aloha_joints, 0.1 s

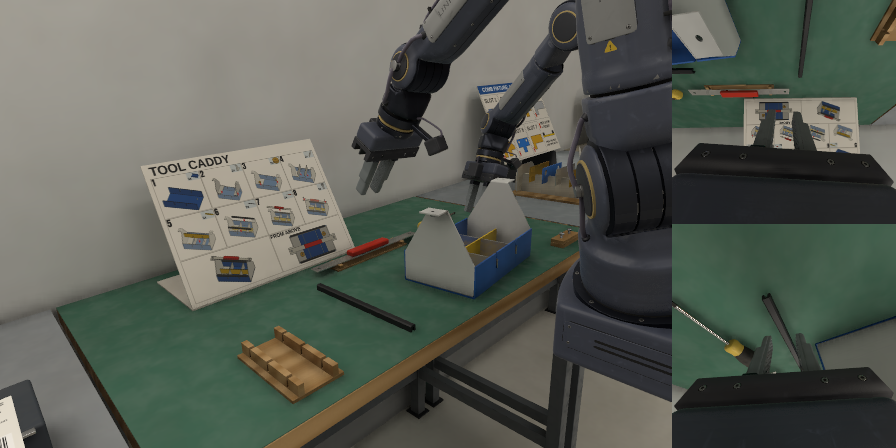R joints -8 53 -34 80 37 55 -111, 557 -227 908, 4 38 -93, -97 24 5, 31. L joints -53 18 -54 118 -17 21 8, 480 220 1068, 50 2 -86, 7 100 7, 22. Torso joints 576. Base. Camera -103 781 1253, 74 -60 -30, -65 -76 -6
[-0.923, 0.314, -0.948, 2.065, -0.295, 0.370, 0.131, 0.20, -0.137, 0.933, -0.593, 1.400, 0.637, 0.966, -1.946, 0.28, 0.576, 0.000, 0.000, 0.000]

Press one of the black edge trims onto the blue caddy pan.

[-0.926, 0.316, -0.951, 2.064, -0.296, 0.372, 0.135, 0.20, -0.072, 0.972, -0.518, 1.336, 0.604, 1.001, -2.115, 0.28, 0.576, 0.000, 0.000, 0.000]
